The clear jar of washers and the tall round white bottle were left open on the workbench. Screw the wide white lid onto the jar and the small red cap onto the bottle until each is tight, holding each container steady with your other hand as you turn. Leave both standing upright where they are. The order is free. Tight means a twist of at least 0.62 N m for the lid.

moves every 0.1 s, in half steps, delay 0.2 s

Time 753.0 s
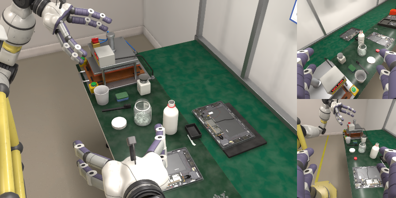C541 R482669392473538588596502528202t529383735i529616735m471616735r471384735e517731247 L440673548584549476464517408202t529617735i529383734m471383734r471617734e312734575

hold
Re497488483
Re493468459
Re489454443
Re488452442
Re485452442
Re484450443
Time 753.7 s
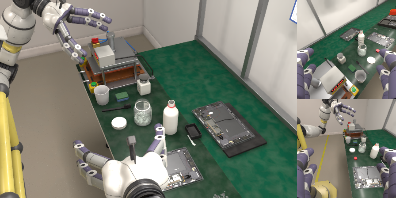C541 R482669392473539588596502529202t529383735i529616735m471616735r471384735e516725240 L440673548584549476464517408202t529617735i529383734m471383734r471617734e312734575

Re482450447
Re482454450
Re482452456
Re482452459
Re482454462
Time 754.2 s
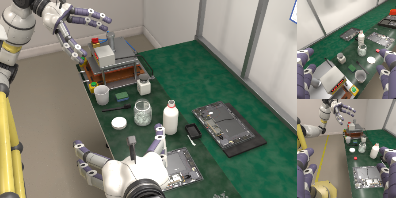C541 R482669392473539588596502529202t529383735i529616735m471616735r471384735e513712227 L440673548584549476464517408202t529617735i529383734m471383734r471617734e312734575

Re482454464
Re482454467
Re483460471
Re483460474
Re483462474
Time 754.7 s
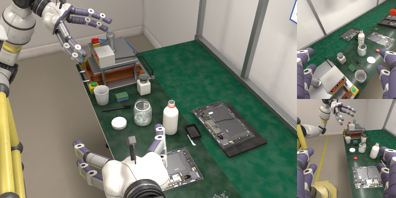C541 R482669392473538588596502529202t529383735i529616735m471616735r471384735e508700218 L440673548584549476464517408202t529617735i529383734m471383734r471617734e312734575

Re483458477
Re485464479
Re486466483
Re483462480
Re485464481
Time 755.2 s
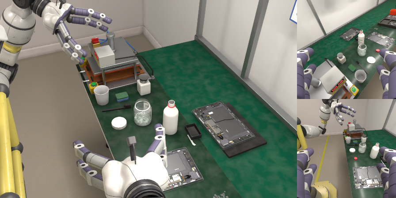C541 R482669392473538588596502529202t529383735i529616735m471616735r471384735e504690212 L440673548584549476464517408202t529617735i529383734m471383734r471617734e312734575

Re486468486 Le500498500
Re487472490
Re487470490
Re487470490
Re485466487
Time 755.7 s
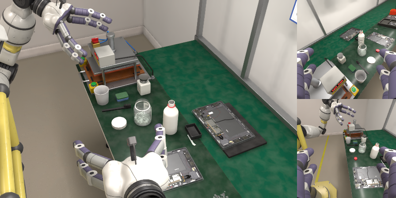C541 R482669392473538588596502529202t529383735i529616735m471616735r471384735e501681208 L440673548584549476464517408202t529617735i529383734m471383734r471617734e312734575

Re486470489
Re487474490
Re487470493
Re487470493
Re489474494
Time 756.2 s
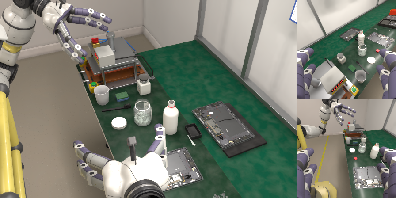C541 R482669392473538588596502529202t529383735i529616735m471616735r471384735e497674206 L440673548584549476464517408202t529617735i529383734m471383734r471617734e312734575

hold
hold
hold
R504504504t500505500i500496500m500496500r500504500 L503504492500498503500t500495500i500505500m500505500r500495500
R510510513t500512500i500488500m500488500r500512500 L507510482498496507500t500488500i500512500m500512500r500488500
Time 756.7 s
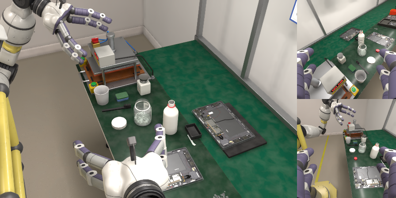C541 R482669392473538588596502529202t529383735i529616735m471616735r471384735e495669204 L440673548584549476464517408202t529617735i529383734m471383734r471617734e312734575

R518522524500502500500t500511500 L515518466498494513500t500489500i500512500m500512500r500488500
R525530534t500509500i500489500m500489500r500511500 L522524454497490517500t500491500i500511500m500511500r500489500
R528536540t500506500i500489500m500489500r500511500e525498526 L525528442497488520500t500494500i500511500m500511500r500489500
R532536541503504500500t500505500i500489500m500489500r500511500e524498530 L526530438495488521500t500495500i500511500m500511500r500489500
R529532536t500506500i500489500m500489500r500511500e520500523 L522528445496490518500t500494500i500511500m500511500r500489500e474392514
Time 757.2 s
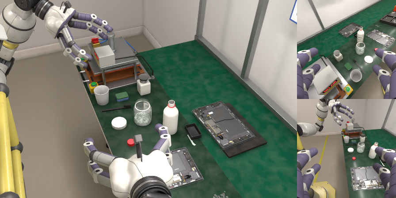C541 R486674398473538588596502528178t529397735i529602735m471602735r471398735e499669208 L444678540580557481469512406178t529603735i529399735m471399735r471601735e308725577

R522526529t500507500i500489500m500489500r500511500 L518522455497494514500t500493500i500511500m500511500r500489500e479406507
R520524523t500508500i500489500m500489500r500511500 L513518465497496511500t500492500i500511500m500511500r500489500
R517520523t500508500i500489500m500489500r500511500 L513516468496494510500t500492500i500511500m500511500r500489500
R518520521501504499500t500508500i500489500m500489500r500511500 L515518463496494510500t500491500i500511500m500511500r500489500
R520522523t500509500i500489500m500489500r500511500 L515518463496494510500t500491500i500512500m500512500r500488500e478380480
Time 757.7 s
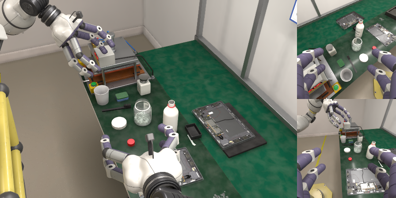C541 R493682406474537589596502527149t529409735i529584735m471584735r471416735e505669215 L449685528570570487476505403150t529591735i529416735m471416735r471584735e299692580

R519522526t500509500i500489500m500489500r500511500 L515516463496494510500t500491500i500512500m500512500r500488500e495390480
R519522526500504500500t500509500i500489500m500489500r500511500 L516518465496494510500t500491500i500512500m500512500r500488500e512408483
R521522527t500509500i500488500m500488500r500512500 L519520462496492510500t500490500i500512500m500512500r500488500e517398478
R522526529t500510500i500488500m500488500r500512500 L520522455496490513500t500490500i500512500m500512500r500488500e529380469
R525530531t500510500i500488500m500488500r500512500 L522524451496490516500t500490500i500512500m500512500r500488500
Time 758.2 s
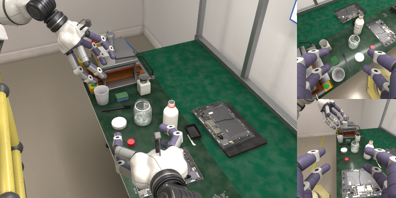C541 R498687413476537590597501526118t529423735i529567735m471567735r471433735e509671220 L452691518562578490484501401117t529577735i529434735m471434735r471566735e295656574

R528532534501504499500t500511500i500489500m500489500r500511500 L523526449496490516500t500489500i500512500m500512500r500488500
R528534537t500511500i500495500m500495500r500505500 L525528445494488517500t500488500i500512500m500512500r500488500
R529536539501506499500t500512500i500496500m500496500r500504500 L526530441496488518500t500488500i500512500m500512500r500488500
R533536540t500505500i500499500m500499500r500501500 L529534438494486520500t500488500i500512500m500512500r500487500
R533538543t500506499i500487498m500487498r500513498e521504536 L532534433494484520500t500487500i500506500m500506500r500494500
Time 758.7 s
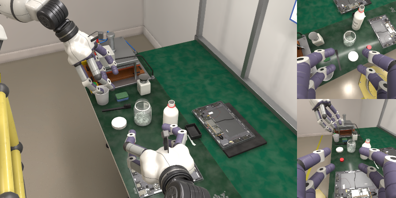C541 R505695422477537590597501525087t529440735i529552735m471552735r471448735e515673229 L458698505550587495496497400081t529559735i529452735m471453735r471548735e308620562

R538542547501504501500t500502499i500498499m500498499r500502499 L533536431494484523500t500487500i500505500m500505500r500494500
R538544550503506500500t500511498i500487497m500487497r500513497 L533538428494484523500t500487500i500504500m500504500
R538544550t500503500i500506501m500506501r500494501 L535540427494482523500t500495499i500509498m500509498r500491498
R536542546501506499500 L533540431494482523500t500497500i500502500m500502500r500498500e624468452
R533538543501506499500 L531536437494484520500t500493498i500509498m500509498r500491498e619508493
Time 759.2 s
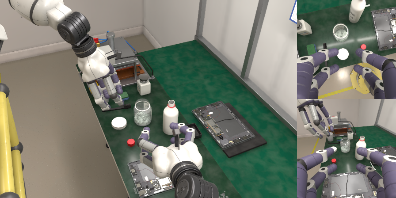C541 R514706435478536591597501523065t529451734i529542733m471542733r471458733e521677240 L465709488531595500514496401050t529539735i529463735m471463735r471536735e337592543

R531534537 L528534445494488517500t500499500i500498501m500498501r500503501e609544531
R525528531501504499500 L522530454494488514500t500499501e598566549
R524524530 L520528458494490511500t500501501r500505501e593576552
R522524529501504499500 L520530463494490511500e590580549
R521522527 L517530466497492511500e587586546
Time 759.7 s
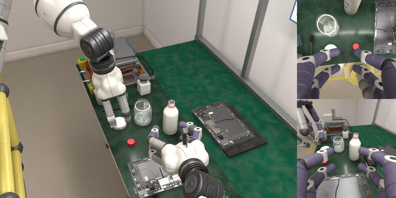C541 R522715445480535591598500521075t529450734i529550735m471550735r471450735e526683250 L471718473513599502529498404044t529536735i529466734m471466734r471534735e369594539

R518522524500504500500 L516530465497492511500e587596544
R518522524500504500500 L516534468496492510500e582600541
R517520523 L514536475497492508500e576604538
R518518521501504499500 L510536479497494506500e566604533
R513516516 L507532487497496506500e542576523
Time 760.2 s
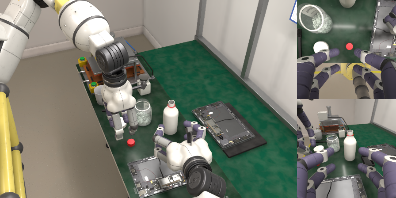C541 R527721452482535592598500520075t529450734i529550735m471550735r471450735e529686257 L474726464503600501537500407044t529535735i529465735m471465735r471535735e393615548

R508508511 L503522494e521542513
L501510496e507518507
Le500508506
hold
hold
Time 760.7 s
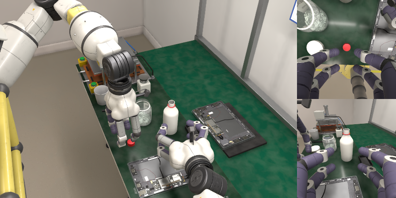C541 R530724455483534592598500518075t529450734i529550735m471550735r471450735e530688261 L476731461500600500539500408044t529535735i529465735m471465735r471535735e403631553

R500500500 L499506501500506500500
L499518501500510500500
L499532501500514500500
L499542501500516500500e508524509
L499544501500514500500e510528510
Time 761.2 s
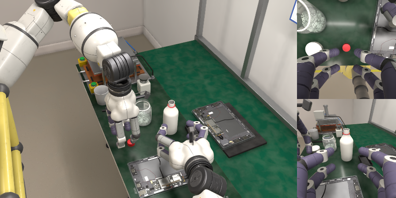C541 R530724455483535592598500518075t529450734i529550735m471550735r471450735e530688261 L475734461500600500535500406044t529535735i529465735m471465735r471535735e403633553

L500542503499508499500t500499500i500501500m500501500r500499500e507522507
L500532500499504499500t500496499i500505499m500505499r500495499e506514503
L499524499t500499500i500501500m500501500r500499500e506514503
L500516500t500496499i500505499m500505499r500495499
L500510500t500500501i500499500m500499500r500500501
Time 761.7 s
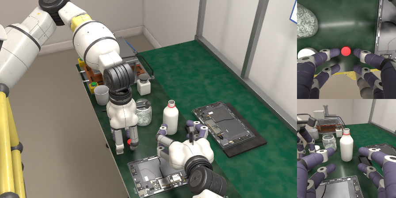C541 R530724455483535592598500518075t529450734i529550735m471550735r471450735e530688261 L475744461500600500526500403040t529533734i529468734m471468734r471533734e406638555

L500508500
L500508500500500500500i500498501m500498501r500502501
hold
Lt500503500
Lt500496500i500504501m500503501r500496501
L500506500m500504500r500496500
Li500505500r500495500
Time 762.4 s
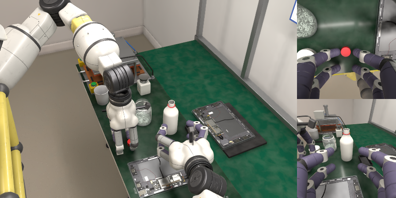C541 R530724455483535592598500518075t529450734i529550735m471550735r471450735e530688261 L475745461500600500526500403038t529532734i529468734m471468734r471531734e406639555

L500506500t500495500i500506500m500505500r500494500
Lt500495500m500505500r500495500
Lt500499500i500501500r500495500
Lt500501500m500505500r500495500
Lm500505500r500495500
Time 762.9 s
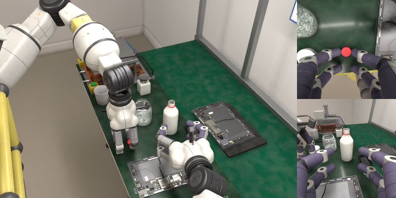C541 R530724455483535592598500518075t529450734i529550735m471550735r471450735e530688261 L475745461500600500526500404028t529525735i529472735m471475734r471524735e406639555

Lm500505500r500495500
Lm500505500r500495500
Lm500505500r500495500
L500504500m500505500r500495500
R500502503 L499494501m500505500r500495500
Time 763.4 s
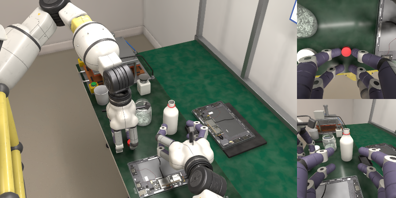C541 R530724455483535592598500518075t529450734i529550735m471550735r471450735e530688261 L475745461500600500526500403030t529526735i529471735m471482735r471518735e406639555

R499502504 L497480503500500500500m500505500r500495500e487472493
R498504507 L490454507500500497500m500505500r500495500e466448494
R498504510 L480432511500498494500t500497499i500503499m500502499r500498499e448446504
R497506514 L466418522500498489500t500494498i500508498m500505497r500495497e426460522
R496510518501500501500 L456420529500498486500t500491497i500512496m500509495r500490495e409474536
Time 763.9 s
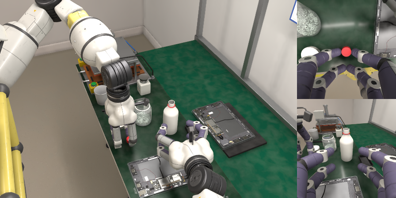C541 R530724456483535592598500518075t529450734i529550735m471550735r471450735e530688261 L474739462502600500526499403030t529527735i529471735m471488735r471512735e403633554

R496510518 L449420533497496483500t500491497i500513496m500510495r500489495e396486543
R497510517 L443426536496496484500m500510496e389496544
R497508517 L441430540496496484500i500513496e385508545
R494510517 L437432542495496483500e378520544
R497510517 L437434542493496484500e374530542
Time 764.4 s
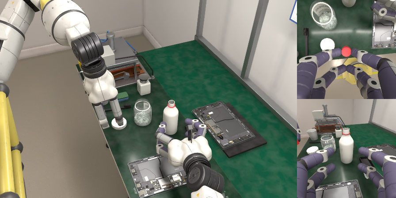C541 R529726461483534593598500518075t529450734i529550735m471550735r471450735e531689265 L462718471518598498528493404026t529525734i529473734m471489733r471510733e377627563

R497508517501500499500 L437438542493498484500e376542539
R498510516 L436440543490498484500e375556535
R496508518 L434440544490496484500e374564531
R496506518 L437442544489496486500e382574525
R497510517501500501500 L440448542487498487500
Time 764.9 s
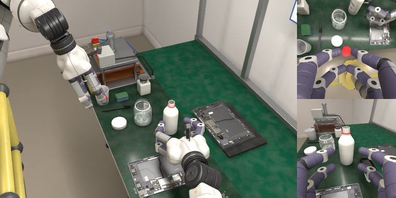C541 R528729465483533593598500518075t529450734i529550735m471550735r471450735e532690270 L446700482536593491528480406026t529525734i529473734m471489733r471510733e343637575

R500506514 L450454538487498490500
R498506510 L459464529490498493500
R501504507 L471474519493498496500
R499504504 L483486511496500499500
L494494506
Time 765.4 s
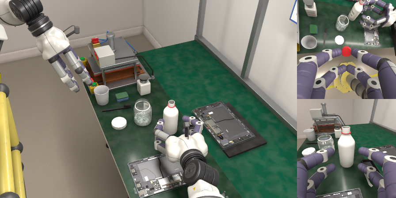C541 R528731469483533593598500518075t529450734i529550735m471550735r471450735e533692274 L433687491547586483527467409026t529525734i529473734m471489733r471510733e314657580

hold
hold
L500502500
hold
hold
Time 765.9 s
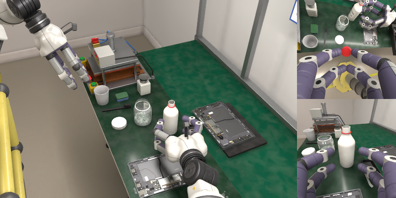C541 R527731469483533593598500518075t529450734i529550735m471550735r471450735e533692274 L432686492547586481527466410026t529525734i529473734m471489733r471510733e311660580

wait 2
L499500501
hold
L500500503
L500500503500498500500
L500500503
L500498503
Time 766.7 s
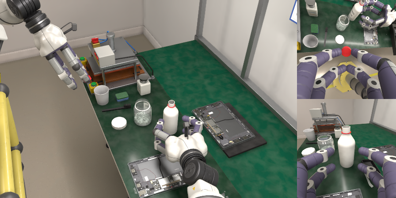C541 R527731469483533593598500518075t529450734i529550735m471550735r471450735e533692274 L431686492547586481527466410026t529525734i529473734m471489733r471510733e311660580

L501498504
L500500506501498499500e489496497
L500500506e486496497
L499498504e490500498
L498500507e490500498
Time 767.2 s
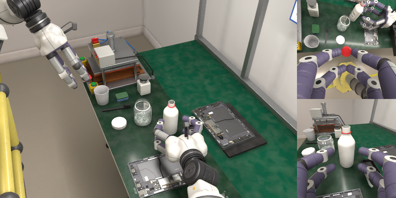C541 R527731469483533593598500518075t529450734i529550735m471550735r471450735e533692274 L432686493548586482528466410026t529525734i529473734m471489733r471510733e310660580

L498500507499498499500e489504497
R500498500 L498498507e489504497
L500500508501498499500e490502498
L500498508501498499500e489498497
L498498507e487500498
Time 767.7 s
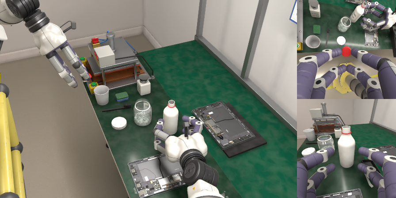C541 R527731469483533593598500518075t529450734i529550735m471550735r471450735e533692274 L431686495549585482528465411026t529525734i529473734m471489733r471510733e307661579

L498498507499498499500e486502497
L500500508499496499500e486502497
L500498508e487502498
L498498510501498499500e490504498
L498500510500498497500e487504496
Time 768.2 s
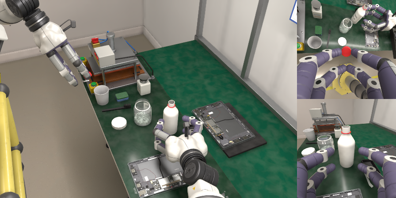C541 R527731469483533593598500518075t529450734i529550735m471550735r471450735e533692274 L431686497550585483530464411026t529525734i529473734m471489733r471510733e304661578

L498500510e484504496
L498498510499498499500e484502496
L498500510499498499500e489508497
L500500508499498499500e490508498
L500500508499498499500e489504497
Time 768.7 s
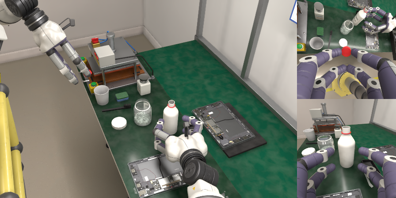C541 R527731469483533593598500518075t529450734i529550735m471550735r471450735e533692274 L431685500552584483530463412026t529525734i529473734m471489733r471510733e301662578

L501498510500498497500e486504497
L498498510500498497500e489508497
L500500508499498499500e487508498
L500500508497498497500e490508496
L501500507e490508498
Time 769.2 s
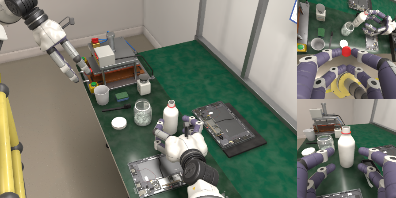C541 R527731469483533593598500518075t529450734i529550735m471550735r471450735e533692274 L431685502554583483531462413026t529525734i529473734m471489733r471510733e297665577

L500500508500498497500e489512500
L501502507500498497500e490510498
L500500506497498497500e490512498
L501498507497500497500e490512498
L501500507497500497500e494510497
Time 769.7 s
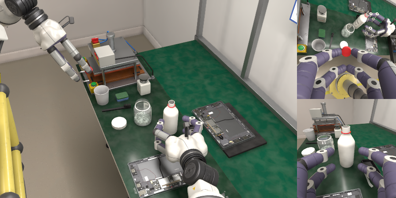C541 R527731469483533593598500518075t529450734i529550735m471550735r471450735e533692274 L431685504556581482531459414026t529525734i529473734m471489733r471510733e295668577

L503500506e493512501
L503500503499500496500e496512499
L503500503e494510500
L503500503497500497500e497512500
L503500503497500497500e499510499
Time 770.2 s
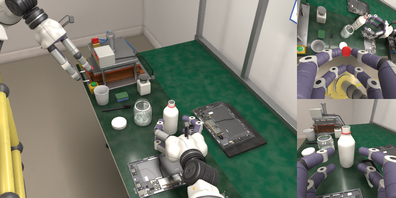C541 R527731469483533593598500518075t529450734i529550735m471550735r471450735e533692274 L432685505558579480530456415026t529525734i529473734m471489733r471510733e293671577

L503500503e499512501
L504500501497500497500e499514501
L506502500e499510501
L506500500497502497500e503514503
L504502499e503512503
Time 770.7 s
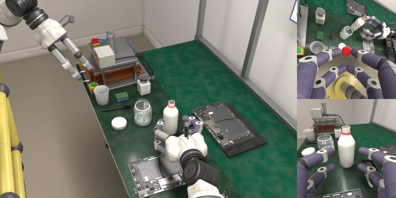C541 R528731469483533593598500518075t529450734i529550735m471550735r471450735e533692274 L433685506560577478529454416026t529525734i529473734m471489733r471510733e292675577

L506500500499502496500e501512501
L506500497
L506498497499502496500e503512503
L506500497
L509502497497502497500
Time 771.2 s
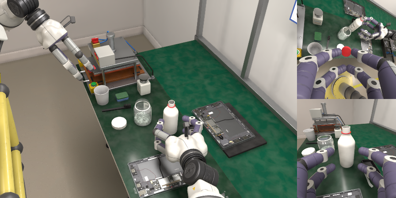C541 R528731469483533593598500518075t529450734i529550735m471550735r471450735e533692274 L435685505561575475526451417026t529525734i529473734m471489733r471510733e292677577

R499498499 L506500494499502499500
L507500496497504497500
R499498501 L506500497e507510504
L506498494500502497500e506508503
R500500503 L506502497500502497500e504504501
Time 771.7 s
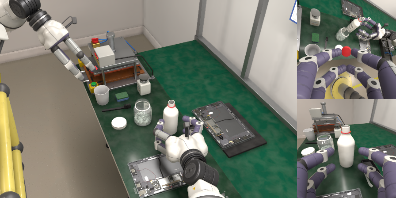C541 R527731469483533593598500518075t529450734i529550735m471550735r471450735e533692274 L436685505562574473524450417026t529525734i529473734m471489733r471510733e294680578

R499502501 L506500494e506510503
L509498494499502499500e507508502
L507500496499504499500e507508502
L507500496e506508500
L506500494499502499500e504506501
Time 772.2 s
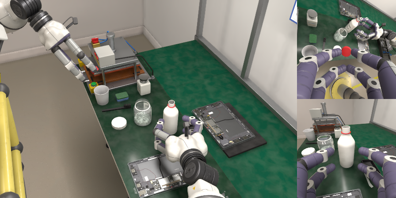C541 R527731469483533593598500518075t529450734i529550735m471550735r471450735e533692274 L438685503563572471521449417026t529525734i529473734m471489733r471510733e296682579

L507498493500502497500e504504501
Re501500499 L506500494e506500503
Re501500499 L506500494500502500500e506498503
L503498494499502499500e503502500
L504500496500502497500e503504500
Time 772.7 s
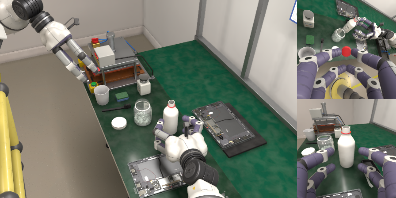C541 R527731469483533593598500518075t529450734i529550735m471550735r471450735e533692274 L440685502563571469518448417026t529525734i529473734m471489733r471510733e298683580

L504500496e507504502
Re501498499 L504498496500502500500e504496501
L504500496500502500500e501498499
R500502500 L504500499e501500499
L503500497500502500500e504502499
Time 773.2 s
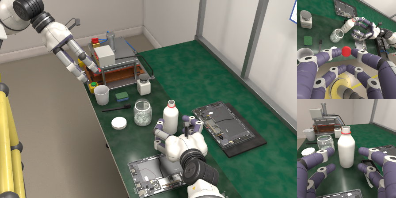C541 R527731469483532593598500518075t529450734i529550735m471550735r471450735e533692274 L441685500563571468516448416026t529525734i529473734m471489733r471510733e300684580

L501498496e504500499
L503500497
hold
L501500499
hold
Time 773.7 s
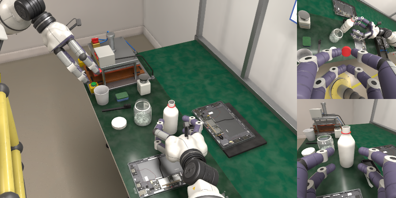C541 R527731469483533593598500518075t529450734i529550735m471550735r471450735e533692274 L441685500563570467515448416026t529525734i529473734m471489733r471510733e301684581

L501500499500502497500
hold
L500500500500500500500
hold
hold
